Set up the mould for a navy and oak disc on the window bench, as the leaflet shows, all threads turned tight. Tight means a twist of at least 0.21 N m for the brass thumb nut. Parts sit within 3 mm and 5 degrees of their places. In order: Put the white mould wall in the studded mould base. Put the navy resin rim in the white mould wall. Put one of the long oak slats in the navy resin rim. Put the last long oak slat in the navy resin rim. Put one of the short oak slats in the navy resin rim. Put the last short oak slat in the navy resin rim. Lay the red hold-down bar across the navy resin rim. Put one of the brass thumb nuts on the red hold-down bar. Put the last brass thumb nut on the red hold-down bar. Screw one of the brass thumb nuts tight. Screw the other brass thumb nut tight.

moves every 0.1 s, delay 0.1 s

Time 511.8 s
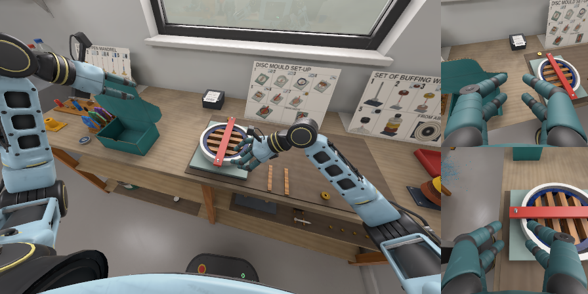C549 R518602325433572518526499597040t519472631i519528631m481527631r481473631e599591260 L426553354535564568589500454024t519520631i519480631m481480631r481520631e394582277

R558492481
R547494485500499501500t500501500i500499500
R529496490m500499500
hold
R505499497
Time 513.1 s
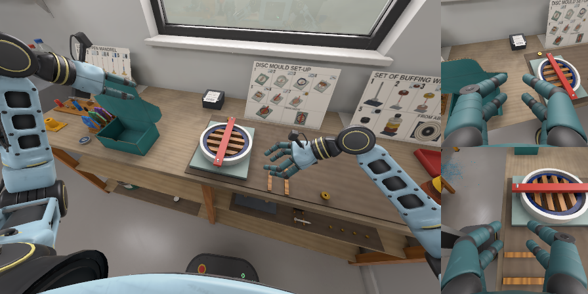C549 R541599318432571518525500597040t519472631i519528631m481528631r481472631e613585244 L426553355535564568589500454024t519520631i519480631m481480631r481520631e394582277

R545513486499513499500
R555516483499515499500
R559517482499516498500
R558517483499516498500e515466449
R558517483499516498500e501491452
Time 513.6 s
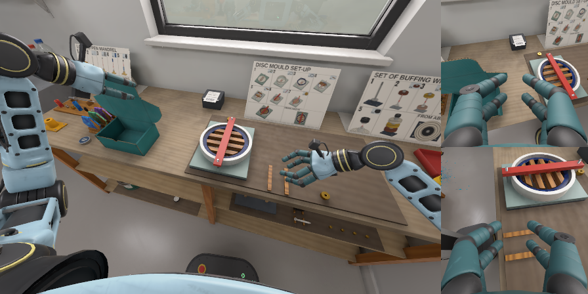C549 R558604314436571528541500591040t519472631i519528631m481528631r481472631e621575227 L426553355535564568589500454024t519520631i519480631m481480631r481520631e394582278

R560517482499517498500
R563518481499518498500
R563519480498518497500
R556517482498516497500
R545514486498513498500
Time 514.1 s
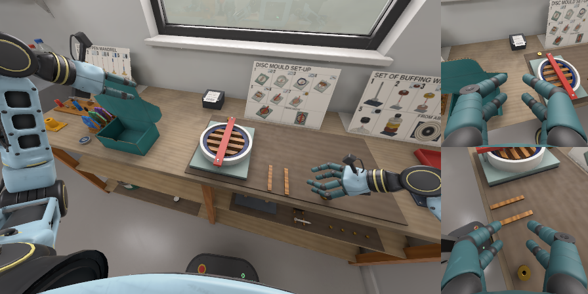C549 R583611307445572542561500579040t519472631i519528631m481528631r481472631e618578208 L426553355535564568589500454024t519520631i519480631m481480631r481520631e394582278

R530509491499509499500
hold
R506502497
hold
hold
